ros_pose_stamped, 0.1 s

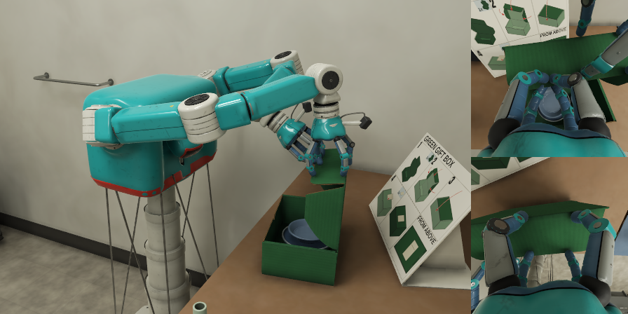R 604 -100 1126, 15 2 -99, -65 -75 -12, 86, tips 0 -50 123, 49 0 123, 0 50 123, -50 0 123. L 546 -11 1112, 82 4 -56, 43 -70 58, 8, tips 0 9 121, 10 0 120, 0 -13 124, -13 0 125. Base. Camera 848 -1068 1524, -43 83 -36, 89 46 0
right_pose: {position: {x: 0.6042, y: -0.1002, z: 1.1265}, orientation: {x: -0.934, y: 0.349, z: -0.066, w: 0.038}}
right_gripper: {position: 0.0859}
right_thumb: {thumb_x: 0.0000, thumb_y: -0.0497, thumb_z: 0.1234}
right_index: {index_x: 0.0495, index_y: 0.0000, index_z: 0.1227}
right_middle: {middle_x: 0.0000, middle_y: 0.0496, middle_z: 0.1234}
right_ring: {ring_x: -0.0501, ring_y: 0.0000, ring_z: 0.1231}
left_pose: {position: {x: 0.5463, y: -0.0106, z: 1.1118}, orientation: {x: 0.811, y: 0.352, z: 0.436, w: 0.167}}
left_gripper: {position: 0.0083}
left_thumb: {thumb_x: 0.0000, thumb_y: 0.0086, thumb_z: 0.1212}
left_index: {index_x: 0.0104, index_y: 0.0000, index_z: 0.1203}
left_middle: {middle_x: 0.0000, middle_y: -0.0131, middle_z: 0.1242}
left_ring: {ring_x: -0.0127, ring_y: 0.0000, ring_z: 0.1246}
base: {forward: 0.0000, left: 0.0000, turn_left: 0.000}

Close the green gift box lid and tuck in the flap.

right_pose: {position: {x: 0.6155, y: -0.0953, z: 1.1235}, orientation: {x: -0.949, y: 0.307, z: -0.064, w: 0.040}}
right_gripper: {position: 0.0865}
right_thumb: {thumb_x: 0.0000, thumb_y: -0.0504, thumb_z: 0.1236}
right_index: {index_x: 0.0497, index_y: 0.0000, index_z: 0.1233}
right_middle: {middle_x: 0.0000, middle_y: 0.0493, middle_z: 0.1234}
right_ring: {ring_x: -0.0497, ring_y: 0.0000, ring_z: 0.1233}
left_pose: {position: {x: 0.5469, y: -0.0090, z: 1.1035}, orientation: {x: 0.820, y: 0.354, z: 0.421, w: 0.159}}
left_gripper: {position: 0.0000}
left_thumb: {thumb_x: 0.0000, thumb_y: 0.0010, thumb_z: 0.1172}
left_index: {index_x: -0.0043, index_y: 0.0000, index_z: 0.1141}
left_middle: {middle_x: 0.0000, middle_y: 0.0033, middle_z: 0.1142}
left_ring: {ring_x: 0.0046, ring_y: 0.0000, ring_z: 0.1142}
